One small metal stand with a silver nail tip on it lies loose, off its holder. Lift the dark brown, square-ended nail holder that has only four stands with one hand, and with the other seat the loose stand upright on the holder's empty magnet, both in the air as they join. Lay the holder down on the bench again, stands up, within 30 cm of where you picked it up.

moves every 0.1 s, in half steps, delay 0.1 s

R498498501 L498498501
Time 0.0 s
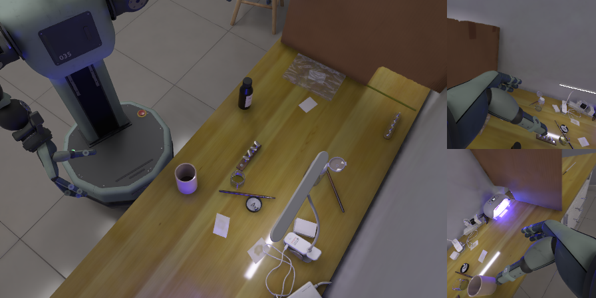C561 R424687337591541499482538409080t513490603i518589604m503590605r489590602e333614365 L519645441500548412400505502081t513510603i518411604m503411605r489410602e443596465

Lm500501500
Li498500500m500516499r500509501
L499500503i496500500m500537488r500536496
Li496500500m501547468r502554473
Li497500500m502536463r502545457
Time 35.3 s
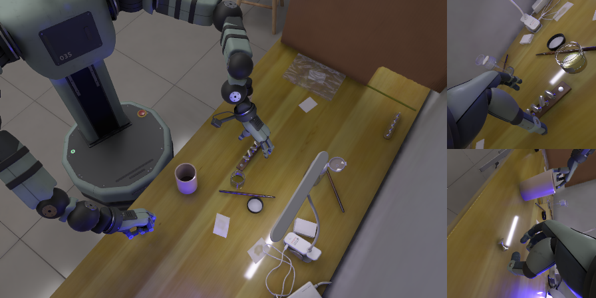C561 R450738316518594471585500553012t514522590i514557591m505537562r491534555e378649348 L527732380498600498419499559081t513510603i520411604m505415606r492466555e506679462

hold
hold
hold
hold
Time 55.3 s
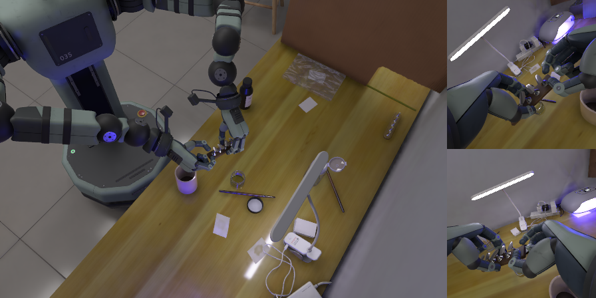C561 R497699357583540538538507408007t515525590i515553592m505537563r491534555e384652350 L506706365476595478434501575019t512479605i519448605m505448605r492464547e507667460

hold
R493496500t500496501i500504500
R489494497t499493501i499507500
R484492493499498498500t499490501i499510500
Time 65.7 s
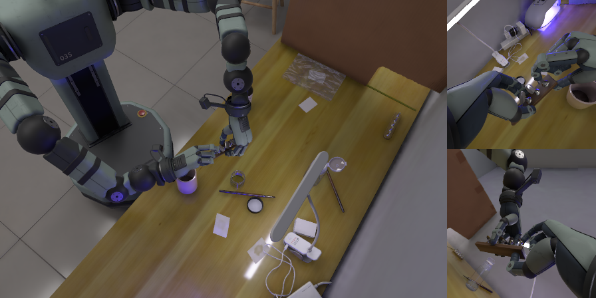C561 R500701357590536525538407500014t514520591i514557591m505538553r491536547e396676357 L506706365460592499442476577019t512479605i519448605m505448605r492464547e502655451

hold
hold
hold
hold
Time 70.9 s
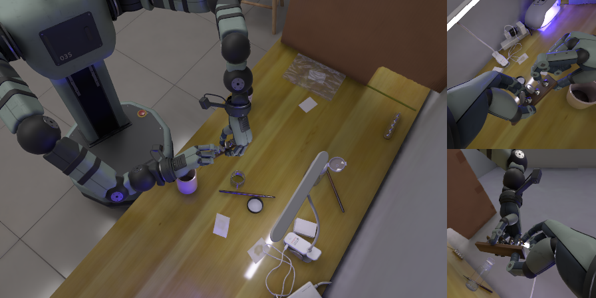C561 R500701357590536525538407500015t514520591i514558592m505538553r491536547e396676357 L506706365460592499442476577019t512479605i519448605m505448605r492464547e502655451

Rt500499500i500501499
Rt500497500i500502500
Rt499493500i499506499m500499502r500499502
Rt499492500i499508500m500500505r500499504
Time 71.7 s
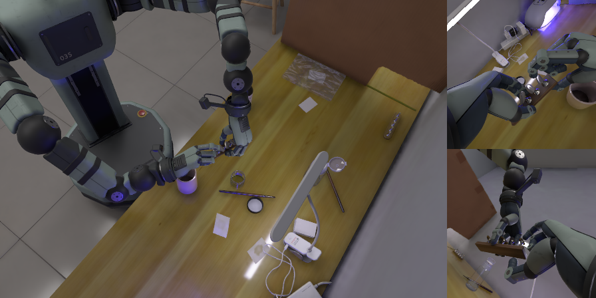C561 R500701357590536525538407500028t513511591i513567591m505537559r491534552e396676357 L506706365460592499442476577019t512479605i519448605m505448605r492464547e502655451

hold
hold
hold
hold
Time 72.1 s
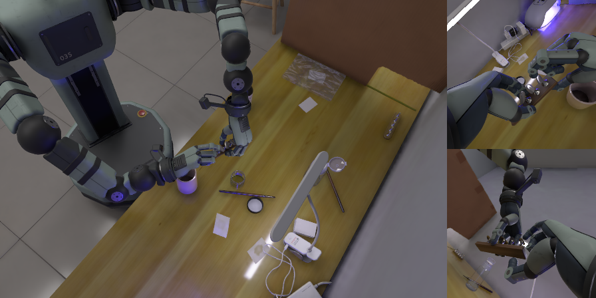C561 R500701357590536525538407500027t513511591i513567591m506536562r491534555e396676357 L506706365460592499442476577019t512479605i519448605m505448605r492464547e502655451

R495498499
R491496496
R483494491
R479490487
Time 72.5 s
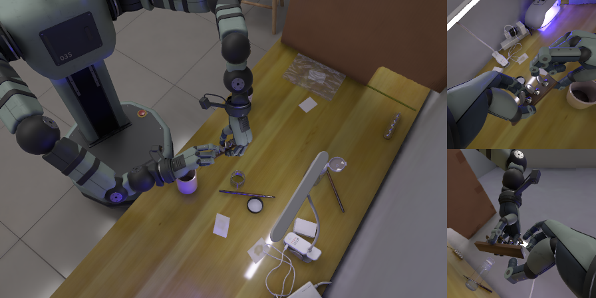C561 R499701357590536525538407500027t513511591i513567591m506536562r491534555e395675356 L506706365460592499442476577019t512479605i519448605m505448605r492464547e502655451

R467488483
R454486481
R445486481
R441486483
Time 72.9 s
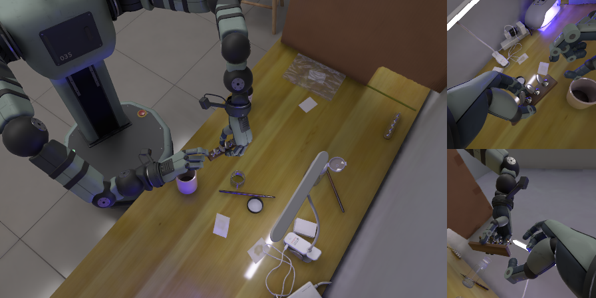C561 R491699352590536525538407500027t513511591i513567591m506536562r491534555e391671353 L506706365460592499442476577019t512479605i519448605m505448605r492464547e502655451

R449488488e466486478
R464492494e468496482
R480494498e485502490
R491496501
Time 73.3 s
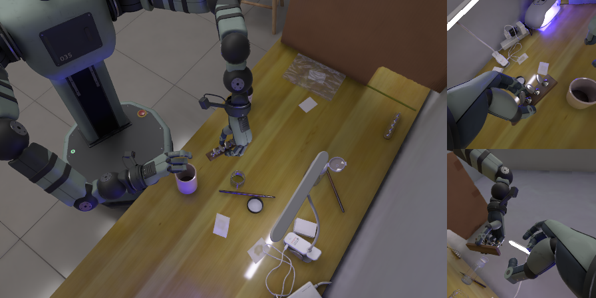C561 R482697350590536525537407500027t513511591i513567591m506536562r491534555e384666348 L506706364460592499441475577019t512479605i519448605m505448605r492464547e502655451

hold
hold
L500504504501498497500
L506512510501496495500
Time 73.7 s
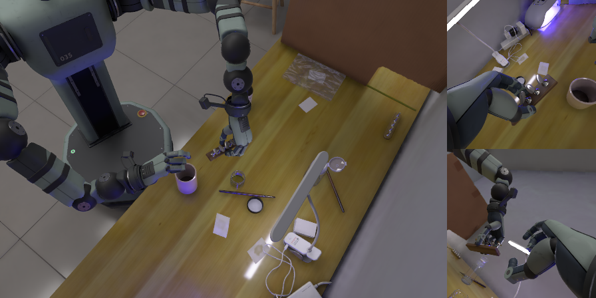C561 R481697350590536525537407500027t513511591i513567591m506536562r491534555e383666348 L506706365460592499441476577019t512479605i519448605m505448605r492464547e502655451

L517522520501494490500
L526532529501492486500
L532542535501488481500
L536546537502486480500
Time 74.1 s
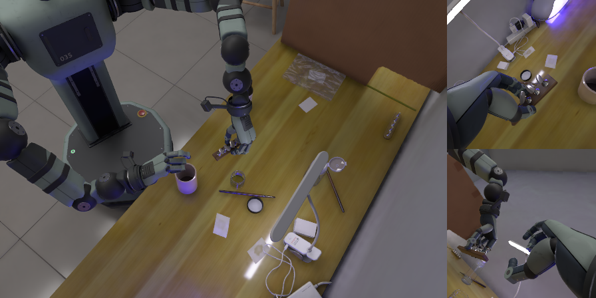C561 R481697350590536525537407500027t513511591i513567591m505536562r491534555e383666348 L511713369468595498435480574019t512479605i519448605m505448605r492464547e504657454

L537548539504486479500
L536550537501486478500
L531550533501486478500
L526552529503488482500
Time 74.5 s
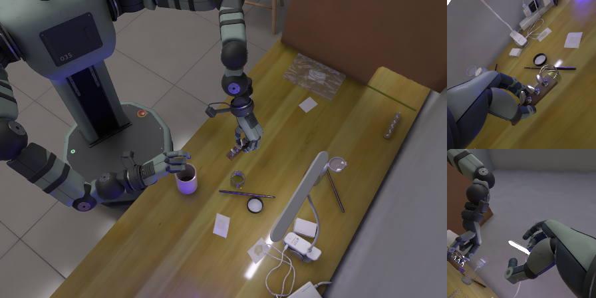C561 R481697350590536525538407500027t513511591i513567591m506536562r491534555e383666348 L520724377484599497425490566019t512479605i519448605m505448605r492464547e506661461

L520552518503490485500
L513552511501492486500
L508546505500494488500e500530493
L504540502500496493500
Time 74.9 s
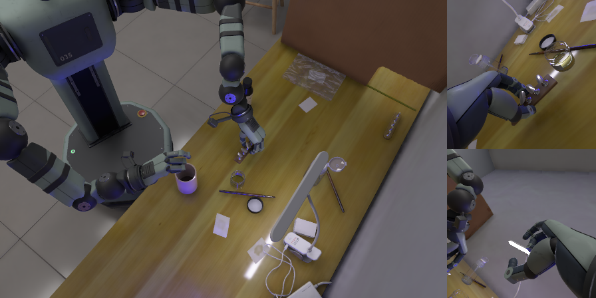C561 R481697350590536525538407500027t513511591i513567591m506536562r491534555e383666348 L525737381496600498420498560019t512479605i519448605m505448605r492464547e507665462

L501530502
L500522500501498497500
L498516501
L497512502
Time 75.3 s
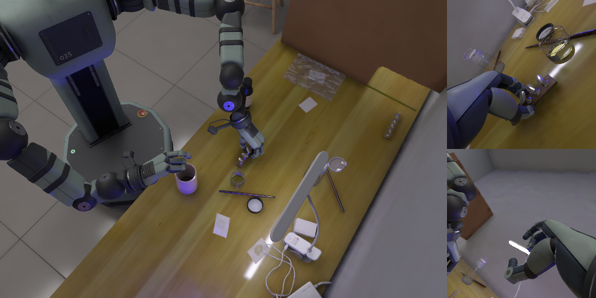C561 R481697350590536525538407500027t513511591i513567591m506536562r491534555e383666348 L525743381499600498419500559019t512479605i519448605m505448605r492464547e507670461

L498506501
L498502501
L498502501
hold
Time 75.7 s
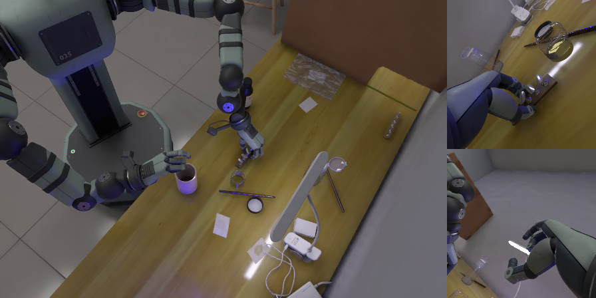C561 R481697350590536525537407500027t513511591i513567591m506536562r491534555e383666348 L525744381499600498419500559019t512479605i519448605m505448605r492464547e507670461

hold
Lt501493499i500503499m500503499
Lt501500500i500501500m500501500
Lt500501500i500499500m500499500
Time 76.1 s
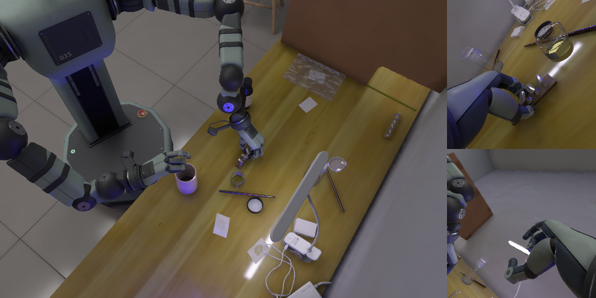C561 R481697350590536525537407500027t513511591i513567591m506536562r491534555e383666348 L525744381499600498419500559019t512479605i520447605m505447605r492464547e507670461

Lt500501500
Lt500501500i500499500m500499500
Lt500502500i500499500m500499500
Lt500506500i500494500m500494500
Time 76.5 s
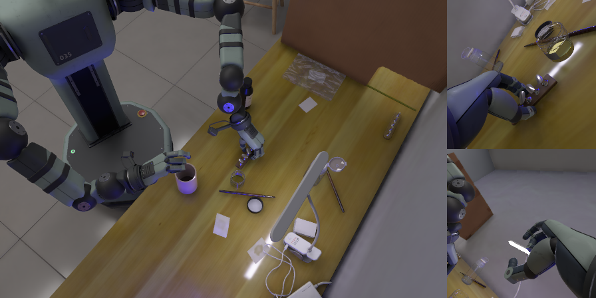C561 R481697350590536525537407500027t513511591i513567591m506536562r491534555e383666348 L525744381499600498419500559022t512480605i520446605m505446605r492464547e507670461

Lt500510500i500490500m500489500r500501504
Lt500513500i500489500m500489500r500502505
Lt500512500r500502507
Lt501510500
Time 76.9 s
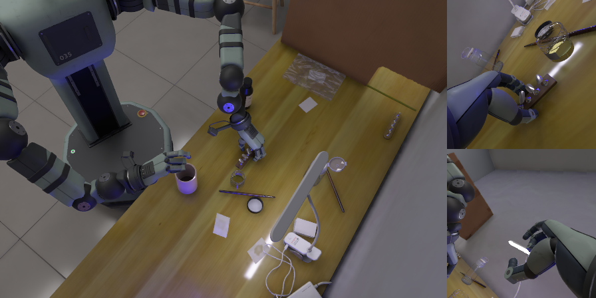C561 R481697350590536525537407500027t513511591i513567591m506536562r491534555e383666348 L525745381499600498419500559040t512488604i520435605m505435605r492466551e507670461

Lt501506499r500500503
L497500502r500500502
Lt500500499
L498498501t500498501i500501500m500501500
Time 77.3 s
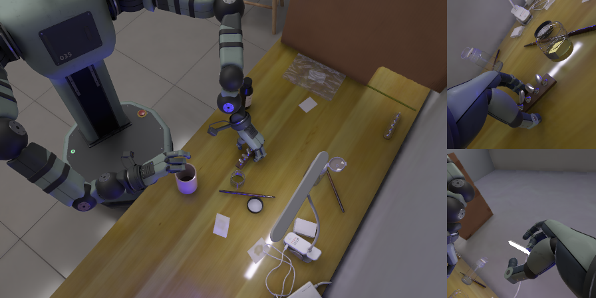C561 R481697350590536525537407500027t513511591i513567591m505536562r491534555e383666348 L525745381499600498419500559049t513495604i520433605m505433605r492466555e507670461

Lt500489500i500504499m500504499r500500499
Lt501481499i499509499m500508498r500500497
Lt501475496i499510498m500510497
L498494501t499502501i500496501m500496501r500500501
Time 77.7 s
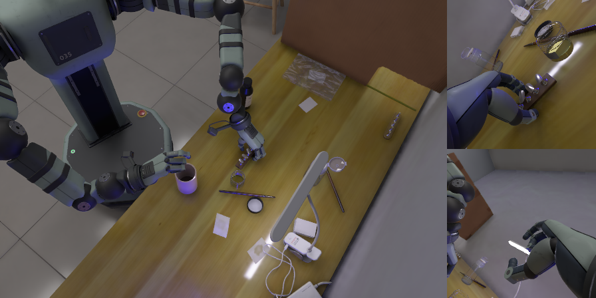C561 R481697350590536525537407500027t513511591i513567591m506536562r491534555e383666348 L525745381499600498419500559031t513482604i519439605m505439604r492466554e507670461

L498488501
L498476501t499514502i501491501m500492502
L497464502t500506500i501497500
L496450505t500501500i500499500
